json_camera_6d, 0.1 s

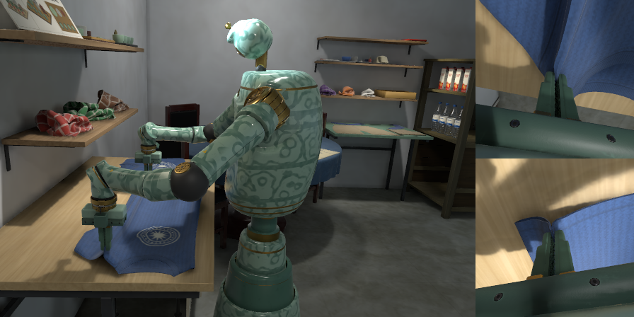R -406 87 1641, -7 97 25, 100 5 7, 4. L -379 250 1041, -6 96 27, 100 4 7, 3. Base. Camera 1397, 5 -96 -26
{"right": {"position": [-0.406, 0.087, 1.641], "rotation": [-0.053, -0.253, 0.966, 0.996, 0.051, 0.068], "gripper": 0.004}, "left": {"position": [-0.379, 0.250, 1.041], "rotation": [-0.060, -0.272, 0.960, 0.996, 0.041, 0.074], "gripper": 0.003}, "base": [0.000, 0.000, 0.000]}

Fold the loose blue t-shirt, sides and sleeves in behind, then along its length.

{"right": {"position": [-0.396, 0.068, 1.638], "rotation": [-0.052, -0.253, 0.966, 0.997, 0.046, 0.066], "gripper": 0.001}, "left": {"position": [-0.369, 0.232, 1.035], "rotation": [-0.060, -0.271, 0.961, 0.997, 0.038, 0.073], "gripper": 0.001}, "base": [0.000, 0.000, 0.000]}
